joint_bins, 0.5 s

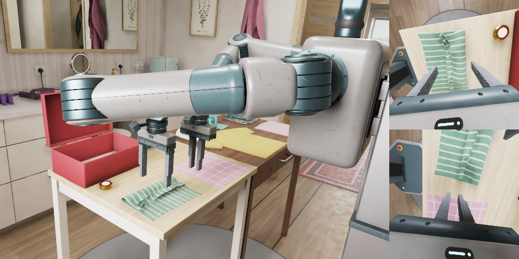R joints 97 12 -120 113 -95 61 10, 477 0 71, 0 0 -100, 100 0 0, 22. L joints 81 39 -99 115 77 -80 -12, 519 173 68, 0 0 -100, 100 -1 0, 100. Torso joints 736. Base. Camera -112 859 534, 55 -78 -30, -80 -59 7

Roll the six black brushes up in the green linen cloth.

128 130 128 129 127 128 127 50 128 127 128 126 129 127 127 200 128 128 128 128
